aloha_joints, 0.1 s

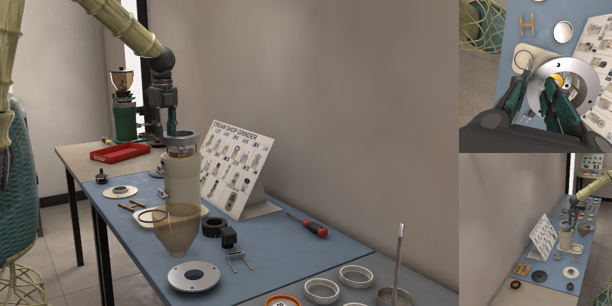R joints 168 2 16 117 -7 -52 108, 591 -103 300, 0 0 -100, 100 3 0, 29. Torso joints 508. Base. Camera 151 -1365 594, 46 85 -27, 88 -48 -1
[2.935, 0.037, 0.279, 2.047, -0.117, -0.910, 1.881, 0.26, 0.508, 0.000, 0.000, 0.000]

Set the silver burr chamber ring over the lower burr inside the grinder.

[2.933, 0.045, 0.284, 2.057, -0.134, -0.894, 1.896, 0.00, 0.508, 0.000, 0.000, 0.000]
